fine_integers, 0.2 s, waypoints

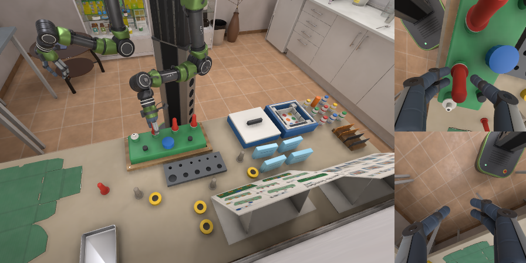R 397 -390 212, 0 0 -100, -37 93 0, 37, tips 0 -28 146, 12 27 147, -12 26 147. L 372 207 116, 0 0 -100, 53 85 0, 37, tips 0 27 145, 12 -26 147, -12 -26 147. Base. Camera 778 655 814, -56 -29 -78, -50 86 4
39660,-39046,21213,5965,-30840,-1,3733,0,-2798,14562,1151,2662,14675,-1152,2628,14696,37167,20704,11622,8671,30187,-8,3664,0,2747,14531,1151,-2638,14660,-1151,-2618,14660,0,0,0

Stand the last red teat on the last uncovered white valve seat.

39668,-39045,21213,5964,-30832,-1,3759,0,-2886,14560,1152,2708,14683,-1151,2618,14702,37178,20672,12305,8870,30133,-9,3711,0,2768,14501,1151,-2662,14631,-1151,-2664,14650,-2,5,-2
